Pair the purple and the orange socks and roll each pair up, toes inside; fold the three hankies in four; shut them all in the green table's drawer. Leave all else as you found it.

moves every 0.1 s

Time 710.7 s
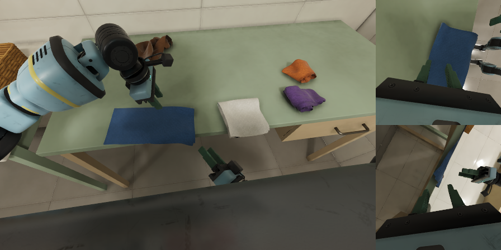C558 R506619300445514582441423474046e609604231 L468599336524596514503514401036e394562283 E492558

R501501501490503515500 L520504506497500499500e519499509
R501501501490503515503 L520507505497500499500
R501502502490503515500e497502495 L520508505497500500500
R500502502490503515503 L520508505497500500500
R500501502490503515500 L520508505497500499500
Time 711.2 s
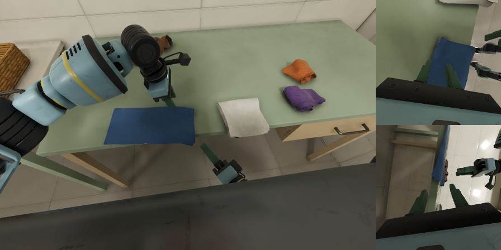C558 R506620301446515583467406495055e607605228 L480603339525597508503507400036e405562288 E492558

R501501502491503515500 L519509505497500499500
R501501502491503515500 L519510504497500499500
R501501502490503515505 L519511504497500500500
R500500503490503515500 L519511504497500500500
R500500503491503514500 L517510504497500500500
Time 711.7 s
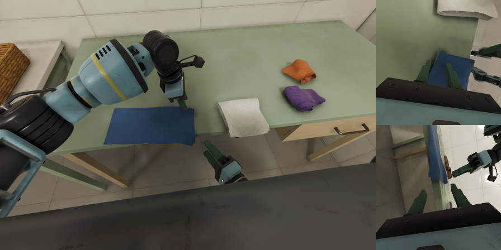C558 R507620302447515583495401514060e605607223 L490609341526597502503501400036e417564290 E492558

R500501501494502509500 L510507502
hold
L500500500
hold
R499500501500500500506
R493502503 L501502500500500501500
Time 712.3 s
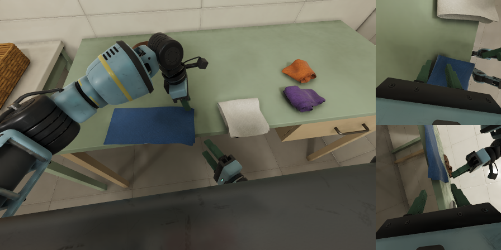C558 R506620303447515583500402518062e603607222 L492610342526597501503500400036e420564291 E492558

R486504505500500499510e488509510 L502505500500500502496
R483504507 L502507499500500503500
R483503509 L502506499500500503500
R483501511 L502506498500500503500
R483500512 L503506498
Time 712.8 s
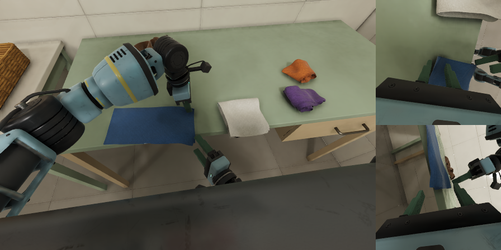C558 R498622307447515584499402518072e596612227 L493613341521598501503500400032e423564291 E492558

R483500513 L503506498500500502500
R484500513 L502505498
R487500511 L501504498500500501500
R491500507500499500488 L501504499500500501500
R496499503 L501504500
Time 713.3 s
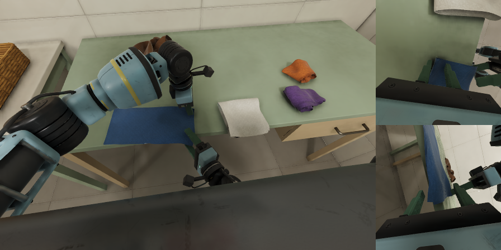C558 R491622313447515583499402517071e589616233 L494615340518598501503500400032e424565291 E492558

R499499500500500500477 L500504500
R500498499 L500503499
R500497499500500500488 L500503499
R501497499 L500503500
R501497499500500500486 L500503501
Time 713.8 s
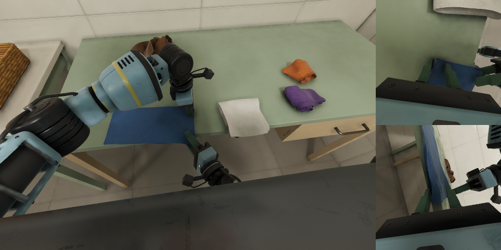C558 R491621313447515583499402517036e589616234 L494617340518598501503500400032e425566291 E492558

R500496498 L500502500
R500496498500500500487 L500502500
R500497499 L500502500
R500498499
hold
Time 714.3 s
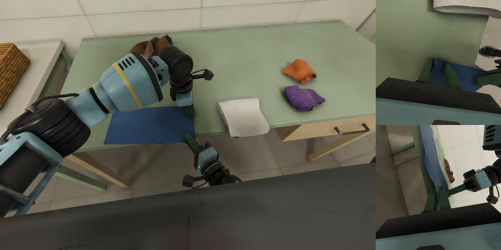C558 R491619312447515583499402517008e589615234 L494618340518598501503500400032e425566290 E492558

hold
R500500500500500500491
hold
hold
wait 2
L500501500
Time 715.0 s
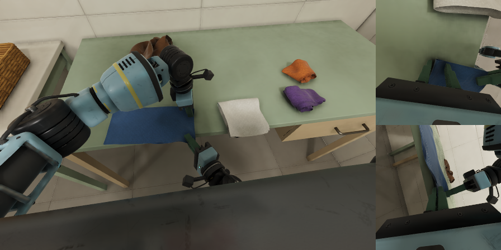C558 R491619312447515583499402517002e589616234 L494618340518598501503500400032e425566290 E492558

L500502500
L500503500
L501502500500500501496
L501502499
L501502499
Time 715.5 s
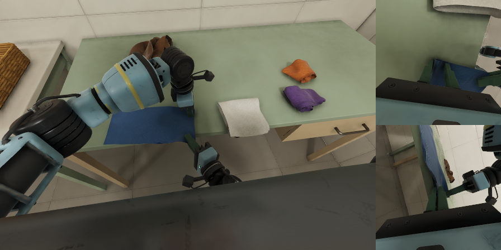C558 R491619312447515583499402517002e589616234 L494619340517598501503500400028e425567290 E492558

hold
L500503499500500500495
L500502498
L500502498500500500495
L500502497
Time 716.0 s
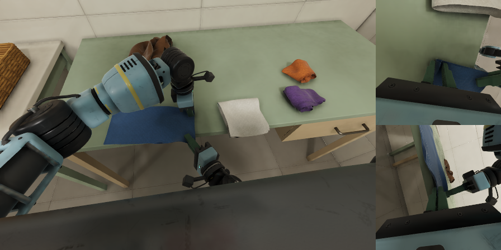C558 R491619312447515583499402517002e589616234 L494619339517598501503501400018e425567290 E492558

L500502497500499500495
L500502497
L500502497499500499493
L500502496499500500493
L499502497500500500495
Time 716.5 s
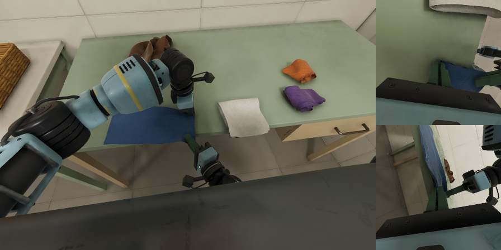C558 R491619312447515583499402517002e589616234 L494619338518598501504500400004e424568290 E492558

hold
hold
L500503500
hold
hold
R499493501503497498500 L497495501499500499500
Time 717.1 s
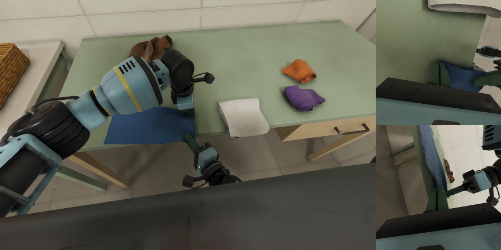C558 R491619312447515583499401517002e589615234 L494619338518598501504500400002e424568290 E492558

R498486502505495496500 L495488502500500498500
R497482503506493495500 L493482504500499497500
R497482503506493495500 L494482503500499497500
R497480503507493495500 L493480503500500497500
R497481503507493495500 L493481503500500497500
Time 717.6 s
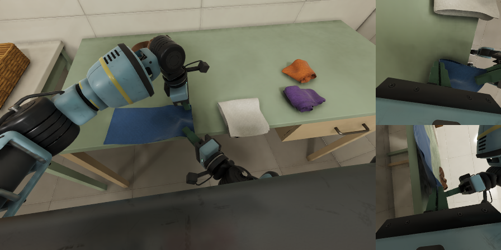C558 R489609314438510578489401504002e594612244 L491609339523597501504500400002e420565290 E492558

R497480503508492493500 L492479504500499497500
R497478504509490492500e517480533 L490478504500499496500
R497477504510489492500e517477534 L489477504501499496500
R497477504511489492500e516475533 L489476504500499496500
R497477504511489492500e515474532 L489476503500499495500
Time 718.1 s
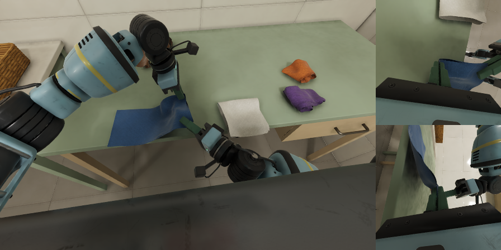C558 R488599316427507568477404486002e602602260 L486599341529596502506500400002e413561290 E492558

R497476504510489492500e514471531 L489476503500500495500
R498477503510489492500e513469529 L489477502500500496500
R498477503511488491500e513467528 L491476501500499496500
R499478503510489492500e512466526 L492478499501499496500
R499478504510489492500e510464524 L493477498501499496500
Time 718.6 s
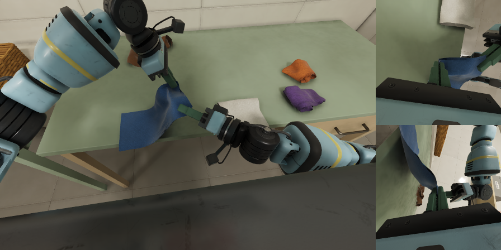C558 R487585318415507551469414460002e609585275 L480585342538593504507501400002e407558289 E492558

R500479504510489492500e510462522 L492477498500499496500
R502479504510490492500 L493478499500499495500
R503480504509490492500 L493479499500499496500
R503480504509490492500 L493478498500500496500
R503480503510489492500 L494479498500500496500
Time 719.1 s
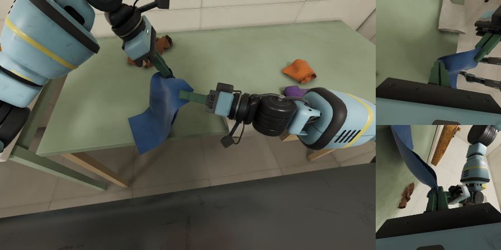C558 R488575320408512538467426442002e614564285 L477574341544590504508500400002e403555289 E492558

R504480503510489492500 L495480499500499496500
R505481503510490492500 L496480499500499496500
R505481502510490492500 L496480498501499496500e492492498
R506481501510490492500 L497481497501499496500
R506481501509490493500 L498481497500499496500
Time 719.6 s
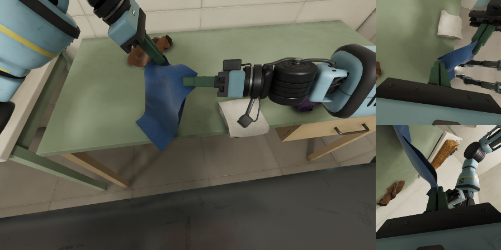C558 R491563322404520521471444422002e616538289 L475562340551586506510501401002e399551288 E492558

R507481501509490493500 L499481495500500496500
R507482502509491493500 L499481493500500496500
R507482501510491493500 L500482491500499496500
R508482501510490493500 L500483490500499496500
R508483501509490493500 L501484489500499496500
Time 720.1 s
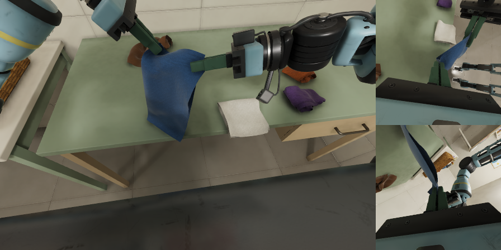C558 R495554322405528509480460411002e614517286 L475553336557582507511500401002e397550287 E492558

R508485501509491492500 L502485489500500496500
R508487501509491492500e497482494 L502487489501500496500
R507488500509491493500e499491496 L503488488501499496500
R507489500509491494500e499495498 L504490487500499496500
R506489499509491494500e499495498 L504490486500500497500
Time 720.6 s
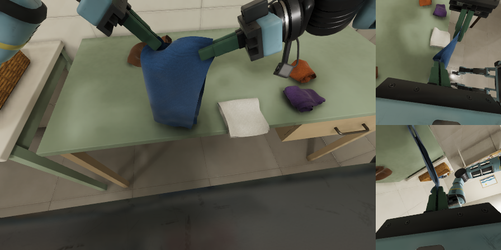C558 R499548323409540499491477403002e613508283 L476546330563577508513500401002e394550286 E492558

R506491497509491494500e499497499 L504491484500500497500
R506491496508491494500e500499499 L505492482500499496500
R507492495508491493500e501500499 L505493481500499496500
R507494495508491493500e501501500 L505494481500500496500
R507495494509491494500e501501500 L505495482500500496500
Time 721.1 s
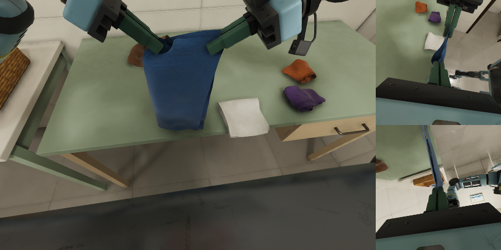C558 R503543320416553490508495400002e613507283 L479542319568572509513500401002e392552284 E492558

R507498493508491494500e502503500 L505498483500499497500
R506499492505495496500e503505499 L505499484
R505500491e506507497 L505499485
R506500489e509509495 L505499486
R506500487e510510494 L505500487
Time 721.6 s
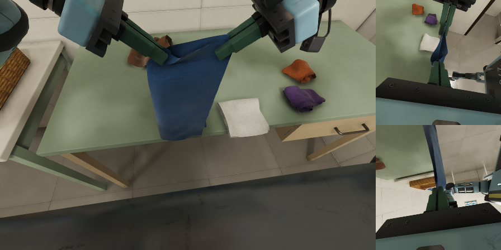C558 R506543315419558489514500401002e616510281 L482541311570571510514500401002e390553283 E492558

R506500486e510512494 L506500488
R505500486e510512494 L506500489
R504500491 L504500493
R502500496
R500500499500499500500
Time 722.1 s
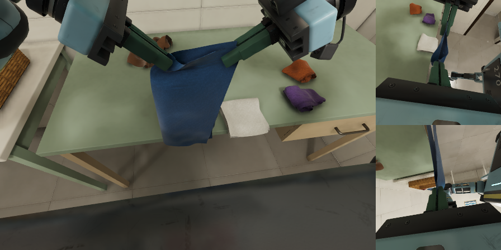C558 R508542310419558489514500401002e619514279 L484541307570571510514500401002e391553283 E492558

R499500500 L499500500
hold
hold
hold
hold
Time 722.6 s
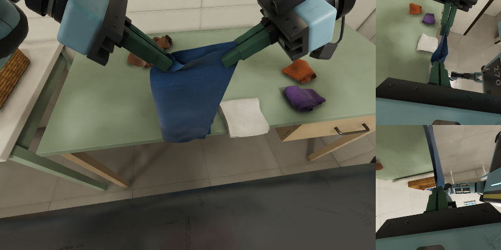C558 R508542310419558488514500401002e619514279 L484541307570571510514500401002e391553283 E492558

hold
hold
hold
hold
hold
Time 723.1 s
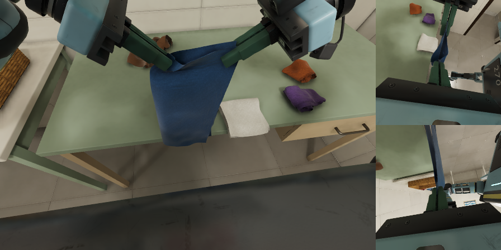C558 R508542310419558488514500401002e619514279 L484541307570571510514500401002e391553283 E492558

hold
hold
hold
hold
hold
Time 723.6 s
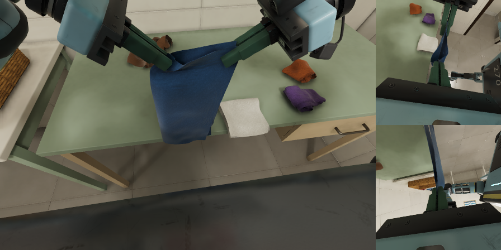C558 R508542310419558488514500401002e619514279 L484541307570571510514500401002e391553283 E492558

hold
hold
hold
hold
hold
R502505499500500498500 L499503498500500498500
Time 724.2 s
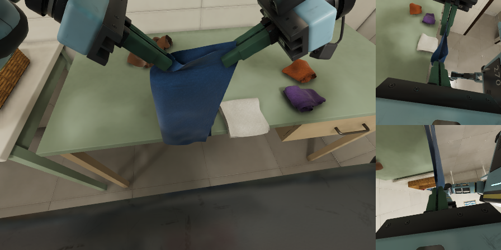C558 R508542310419558488514500401002e619514279 L484541307570571510514500401002e391553283 E492558

R504510498501500496500 L498505495500500496500
R504513498501500494500e501503501 L497508495501500496500
R503515498501501494500e500506503 L498509497501500497500
R502517499e500505502 L498513499500500498500
R501518501500500499500 L499516500
